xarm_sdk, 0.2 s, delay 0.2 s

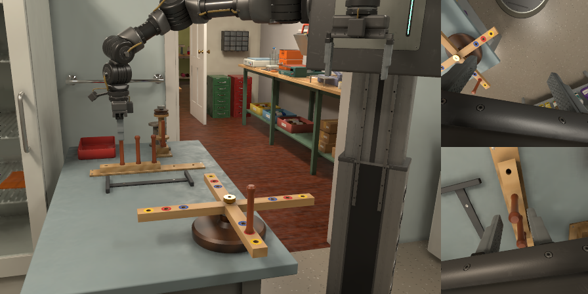R 257 -767 954, 0 0 -100, -71 -70 0, 39. L 317 0 1215, 0 0 -100, 0 100 0, 110. Base. Camera 1265 197 1300, -84 -48 -27, -50 87 1
right.set_servo_cartesian([257.4, -766.7, 953.8, 180.0, 0.1, -45.4])
right.set_gripper_position(300)
left.set_servo_cartesian([316.9, -0.1, 1215.3, -180.0, 0.0, -179.9])
left.set_gripper_position(850)
base.move(0.0, 0.0, 0.0)

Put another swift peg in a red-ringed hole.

right.set_servo_cartesian([258.4, -766.6, 908.4, 180.1, 0.0, -45.4])
left.set_servo_cartesian([317.3, -0.4, 1215.2, -180.0, 0.0, -179.9])
